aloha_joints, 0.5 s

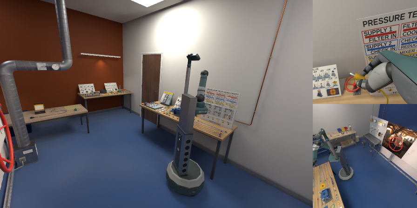R joints -54 21 124 -24 65, 378 498 1246, -12 76 -64, 99 13 -2, 4, tips 15 33 124, 16 58 126, 7 45 63. Torso joints 855. Base. Camera -883 -1442 1711, 24 93 -28, 97 -23 5
[-0.940, 0.374, 2.165, -0.422, 1.128, 0.04, 0.015, 0.033, 0.124, 0.016, 0.058, 0.126, 0.007, 0.045, 0.063, 0.855, 0.000, 0.000, 0.000]

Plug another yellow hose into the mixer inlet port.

[-0.764, 0.384, 2.188, -0.302, 1.262, 0.00, 0.016, 0.050, 0.118, 0.019, 0.041, 0.119, 0.007, 0.045, 0.063, 0.855, 0.000, 0.000, 0.000]
